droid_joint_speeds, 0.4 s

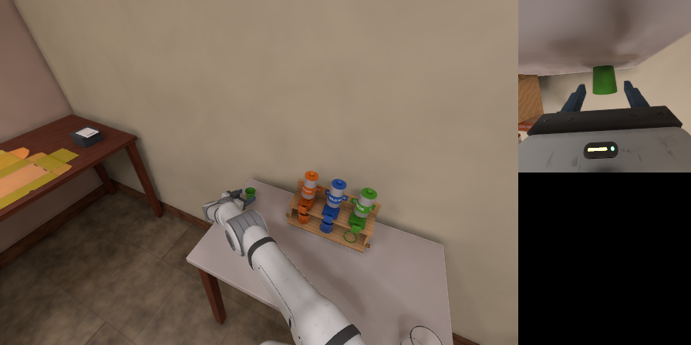R joints -42 91 41 -88 61 -53, 768 373 44, 84 -42 -35, 44 90 -1, 72. Torso joints 576. Base. Camera 7 166 856, 75 14 -65, 19 -98 0

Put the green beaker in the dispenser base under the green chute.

[0.08, 0.21, -0.38, 0.06, -0.05, -0.21, 0.35, 0.000, 0.000, 0.000, 0.000]
